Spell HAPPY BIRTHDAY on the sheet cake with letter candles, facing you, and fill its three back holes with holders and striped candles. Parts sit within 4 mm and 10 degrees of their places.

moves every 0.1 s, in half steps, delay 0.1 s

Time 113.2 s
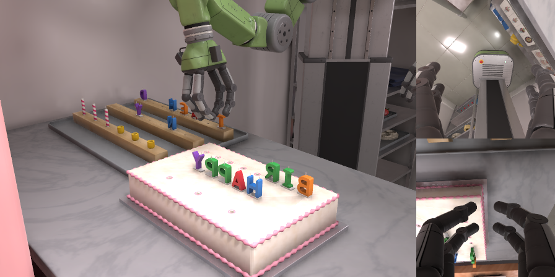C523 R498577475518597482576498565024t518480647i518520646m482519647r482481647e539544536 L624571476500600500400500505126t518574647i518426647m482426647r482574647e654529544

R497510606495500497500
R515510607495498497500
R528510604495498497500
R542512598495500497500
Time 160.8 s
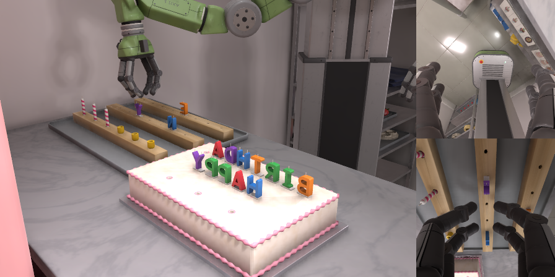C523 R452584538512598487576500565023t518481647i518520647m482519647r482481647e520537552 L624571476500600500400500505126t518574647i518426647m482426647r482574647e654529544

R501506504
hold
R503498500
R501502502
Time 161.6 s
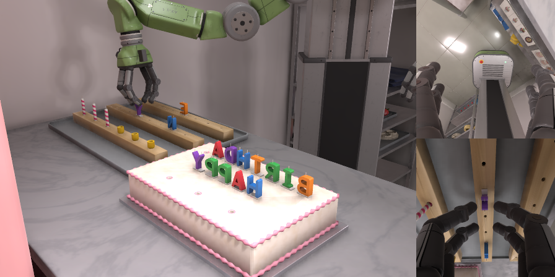C523 R452591539512598487576500565023t518481647i518520647m482519647r482481647e521540552 L624571476500600500400500505126t518574647i518426647m482426647r482574647e654529544

R503518500
hold
R501498502
hold
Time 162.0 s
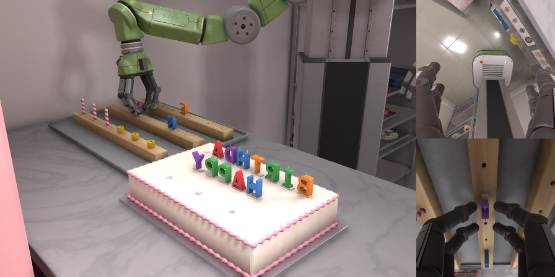C523 R452595539511599487576500565023t518481647i518520647m482519647r482481647e521541552 L624571476500600500400500505126t518574647i518426647m482426647r482574647e654529544

Rt500509500i500493501
Rt500510500
Ri500492500
Ri500494499
Ri500494499
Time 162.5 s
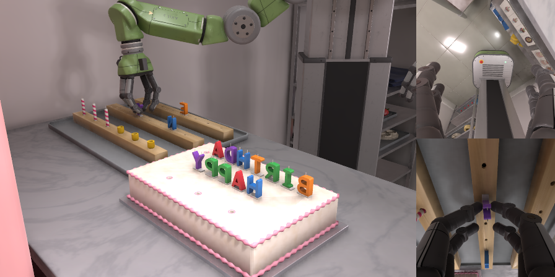C523 R452595539511599487576500565008t518489647i518513648m482519647r482481647e521541552 L624571476500600500400500505126t518574647i518426647m482426647r482574647e654529544

Rt500502499i500492498
Rt500504498i500490497
Rt500505498i500489496
Rt500507497i500489495
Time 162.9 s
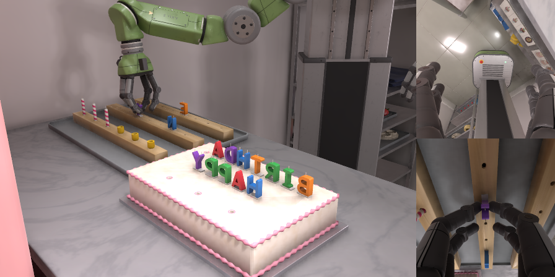C523 R452595539511599487576500565006t518488647i518510647m482519647r482481647e521541552 L624571476500600500400500505126t518574647i518426647m482426647r482574647e654529544

Rt500509496
hold
hold
R501488502
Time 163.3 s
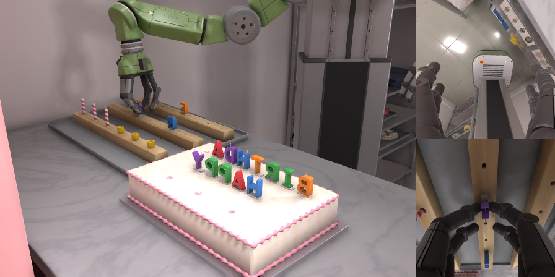C523 R452595539511599487576500565005t518489647i518511647m482519647r482481647e521541552 L624571476500600500400500505126t518574647i518426647m482426647r482574647e654529544

R501478502
R503466500
R504456502
R503434500
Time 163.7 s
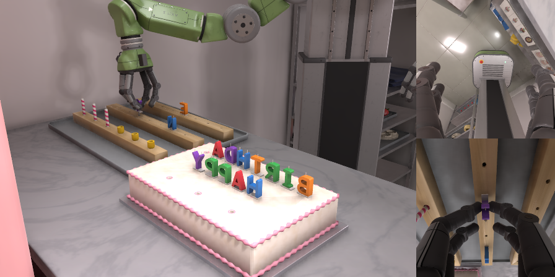C523 R452590539511599487576500565005t518489647i518511647m482519647r482481647e521539552 L624571476500600500400500505126t518574647i518426647m482426647r482574647e654529544

R505418493
R520424468
R534442441
R543462420
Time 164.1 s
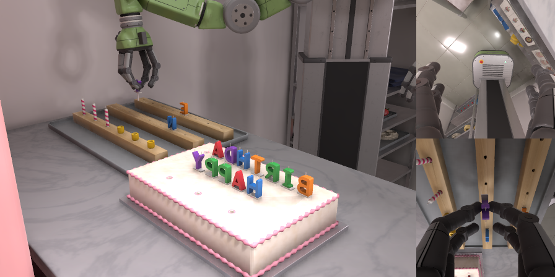C523 R454575535510599487576500565005t518489647i518511647m482519647r482481647e522532550 L624571476500600500400500505126t518574647i518426647m482426647r482574647e654529544

R549474408
R552480406
R550484410
R550488410
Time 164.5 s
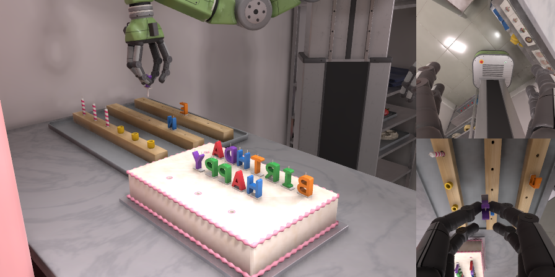C523 R464569515511599488576500565005t518489647i518511647m482519647r482481647e528531545 L624571476500600500400500505126t518574647i518426647m482426647r482574647e654529544

R552490408
R552492408
R550494407
R550496407
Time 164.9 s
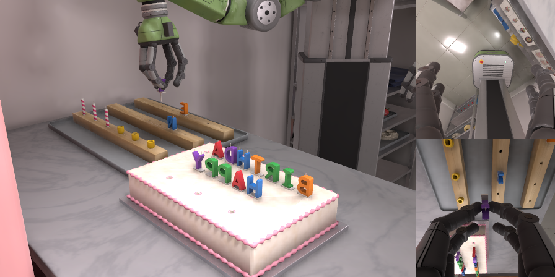C523 R475568496511599488576500565005t518489647i518511647m482519647r482481647e531532539 L624571476500600500400500505126t518574647i518426647m482426647r482574647e654529544

R552498408
R550498410
R550498410
R550496410
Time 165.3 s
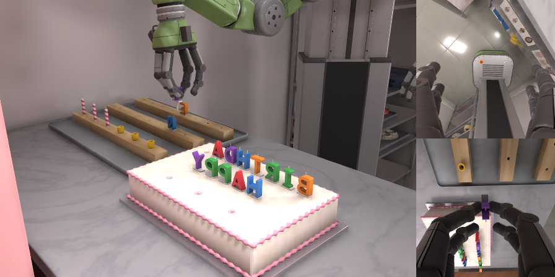C523 R486568476511599488576499565005t518489647i518511647m482519647r482481647e532534530 L624571476500600500400500505126t518574647i518426647m482426647r482574647e654529544

R550498410
R548508411
R545520419
R531534449
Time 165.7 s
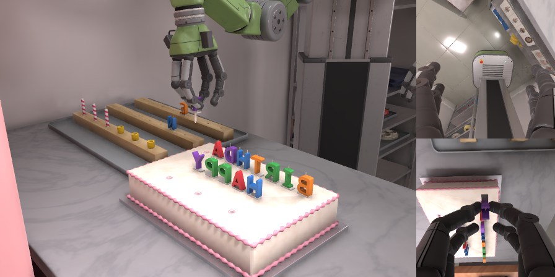C523 R496569456511599488576499566005t518489647i518511647m482519647r482481647e532537520 L624571476500600500400500505126t518574647i518426647m482426647r482574647e654529544

R517542476
R506528495
R501508502
hold
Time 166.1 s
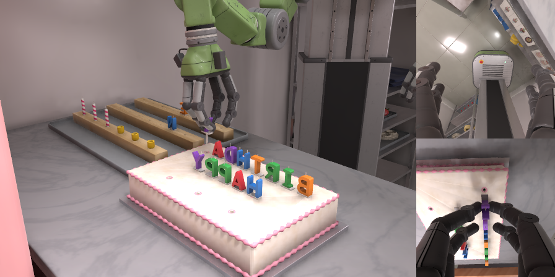C523 R499576451511599488576499565005t518489647i518511647m482519647r482481647e533540519 L624571476500600500400500505126t518574647i518426647m482426647r482574647e654529545

hold
hold
R501502502500498497500
R500508503503498495500
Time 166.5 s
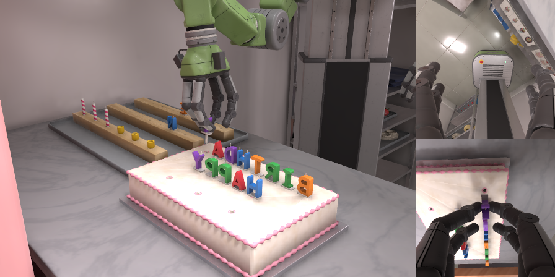C523 R499576451512599487576500566005t518489647i518511647m482519647r482481647e533540519 L624571476500600500400500505126t518574647i518426647m482426647r482574647e654529544

R498510504505498496500
R500510503503498497500
R501510502
R501510502
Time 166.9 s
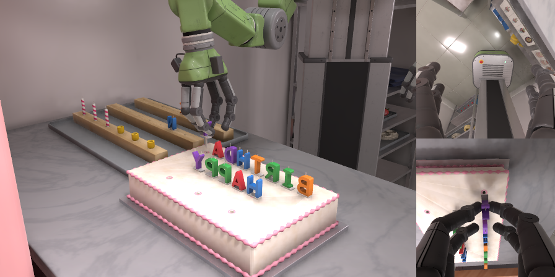C523 R499579451515598490574496567005t518489647i518511647m482519647r482481647e532539518 L624571476500600500400500505126t518574647i518426647m482426647r482574647e654529544

R501508502
R503508503
R503510503
R503510503
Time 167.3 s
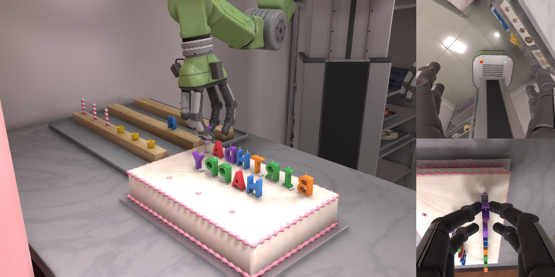C523 R499581451515598490574496567005t518489647i518511647m482519647r482481647e532540518 L624571476500600500400500505126t518574647i518426647m482426647r482574647e654529544

R501510502
R501510502
R501510502
R503508503
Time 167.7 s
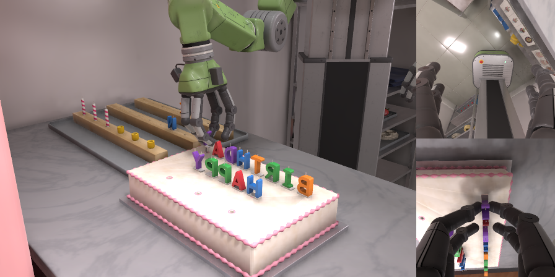C523 R499584451515598490574496567005t518489647i518511647m482519647r482481647e532541519 L624571476500600500400500505126t518574647i518426647m482426647r482574647e654529544

R503508503
R503510503
R501506502
R501502502
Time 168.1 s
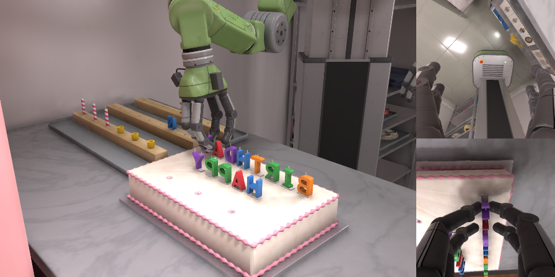C523 R499586451515598490574496567005t518489647i518511647m482519647r482481647e533542519 L624571476500600500400500505126t518574647i518426647m482426647r482574647e654529544

hold
hold
Rt500499500i500502500
Rt500487499i500507499
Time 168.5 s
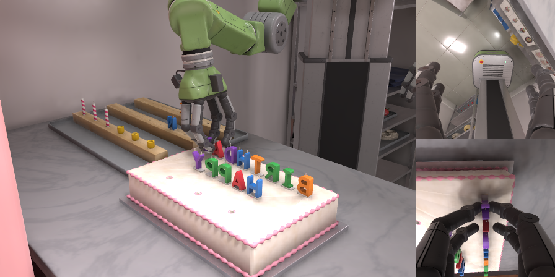C523 R499586451515598490574496567005t518489647i518511647m482519647r482481647e533542519 L624571476500600500400500505126t518574647i518426647m482426647r482574647e654529544

Rt500490498
Rt500488499i500507499
Rt500498500i500505500
Rt500502501
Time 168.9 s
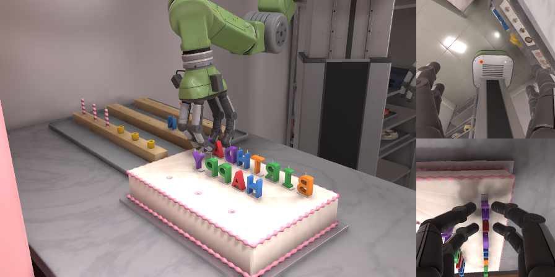C523 R499586451515598490574496567025t518477645i518518646m482519647r482481647e533542519 L624571476500600500400500505126t518574647i518426647m482426647r482574647e654529544

Rt500504501i500501501
hold
hold
hold
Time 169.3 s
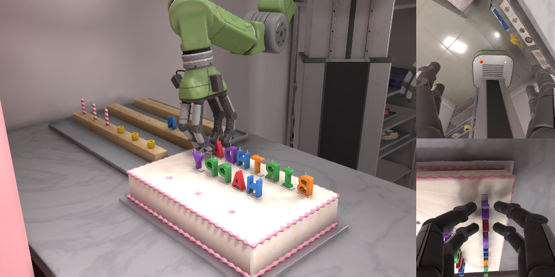C523 R499586451515598490574496567024t518480646i518520647m482519647r482481647e533542519 L624571476500600500400500505126t518574647i518426647m482426647r482574647e654529544

R501472502t500498500i500502500m500503500r500497500
R498446504
R482432520496500498500
R465436539492502496500
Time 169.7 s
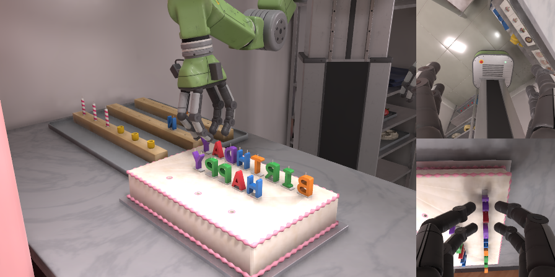C523 R497577452515598489574496567027t518478646i518522647m482521647r482479647e531539519 L624571476500600500400500505126t518574647i518426647m482426647r482574647e654529544

R446448554491502495500
R436462563492502494500
R430470566492500494500
R428472567491500495500
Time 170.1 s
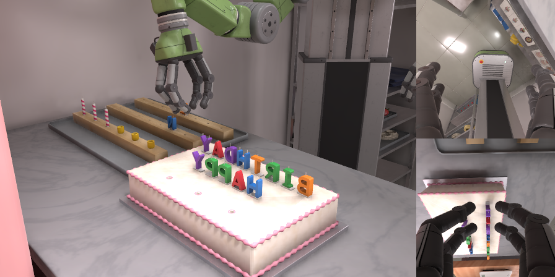C523 R484568464519596481575498566028t518478646i518522647m482522647r482478647e525535525 L624571476500600500400500505126t518574647i518426647m482426647r482574647e654529544

R431470567491502495500
R434470565492502496500
R446476554493502498500
R461482540496500498500
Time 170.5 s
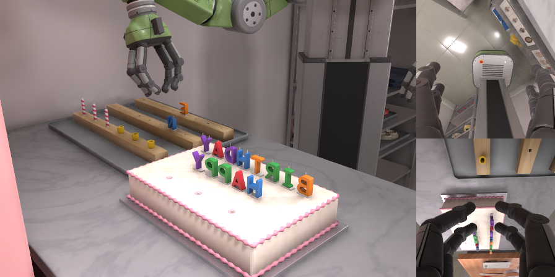C523 R470563477522594475576500565028t518478646i518522647m482522647r482478647e518530530 L624571476500600500400500505126t518574647i518426647m482426647r482574647e654529544

R479488522
R494494508500500500500
Re511468507
Re512470505
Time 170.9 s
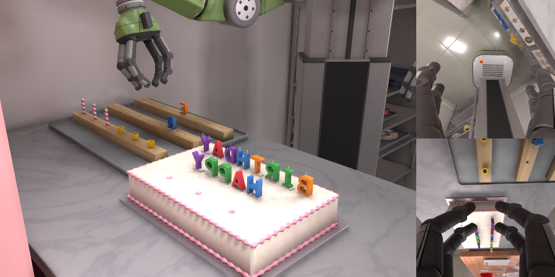C523 R466562479523594474576500565028t518478646i518522647m482522647r482478647e516528531 L624571476500600500400500505126t518574647i518426647m482426647r482574647e654529544

Re512470505
Re512470505
R503498503
hold
R503502503 L501504502
R504512502e501514502 L503514500e500514500
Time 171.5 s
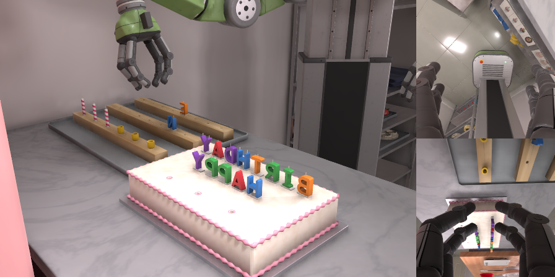C523 R467562479522594474576500565028t518478646i518522647m482522647r482478647e516528531 L624571476500600500400500505126t518574647i518426647m482426647r482574647e654529544

R503528500e500528500 L504528502e500528500
R503542500e500542500 L503542503e500542500
R501548502e500548500 L501550502e500548500
R501548502e500548500 L501548502e500548500
